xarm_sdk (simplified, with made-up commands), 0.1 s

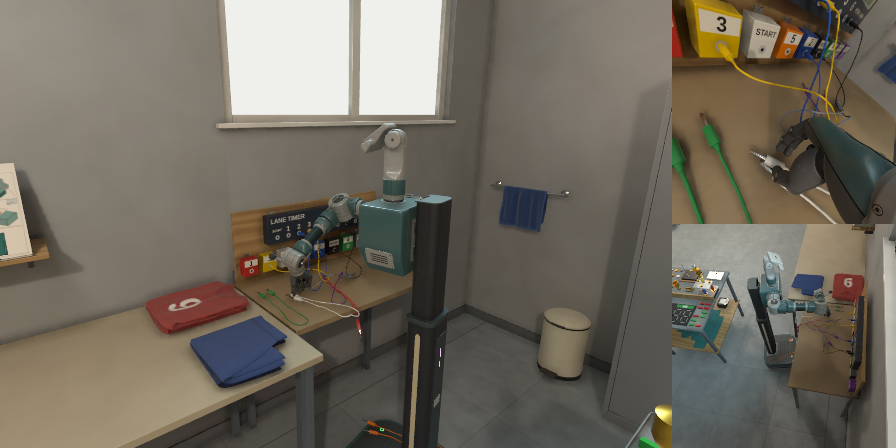R 497 10 828, 17 5 -98, 27 -96 0, 21, tips 15 30 123, 23 66 126, 6 67 126, -10 40 66, -21 39 60. Base. Camera -600 1145 1556, 59 -76 -26, -79 -61 0
arm.set_servo_cartesian([497.2, 10.4, 828.4, -180.0, -10.0, 15.7])
arm.set_gripper_position(186)
arm.move_thumb(15.2, 30.1, 123.3)
arm.move_index(23.5, 65.6, 125.7)
arm.move_middle(6.2, 66.7, 125.6)
arm.move_ring(-9.9, 40.3, 65.9)
arm.move_little(-21.3, 39.1, 59.9)
base.move(0.0, 0.0, 0.0)

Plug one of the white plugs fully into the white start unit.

arm.set_servo_cartesian([495.7, 8.4, 812.8, -180.4, -9.5, 15.7])
arm.set_gripper_position(206)
arm.move_thumb(15.3, 28.0, 123.9)
arm.move_index(23.6, 66.1, 125.9)
arm.move_middle(6.2, 65.8, 125.6)
arm.move_ring(-9.9, 40.4, 65.9)
arm.move_little(-21.1, 39.1, 60.1)
